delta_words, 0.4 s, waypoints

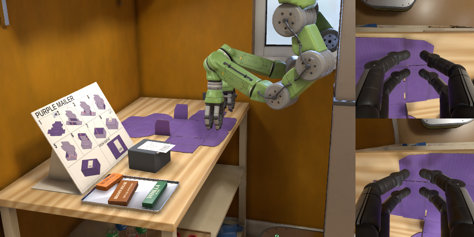R 209 589 1962, 5 99 15, -32 15 -93, 15, tips 18 -15 146, 18 15 146, -18 15 147, -18 -16 146. L 126 589 1709, -4 99 -15, -32 -16 -94, 15, tips 19 15 146, 18 -15 147, -18 -15 147, -18 15 147. Base. Camera 656, -1 31 95, 100 4 0

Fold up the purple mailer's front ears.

R right 13 down 12 away 32 tipnear 18 cw 1 tipleft 6 open 1t500501500i500500500m500500500r500500500 L left 18 down 13 near 40 tipaway 18 cw 1 tipright 6 open 1t500500500i500500500m500500500r500500500 B500500500
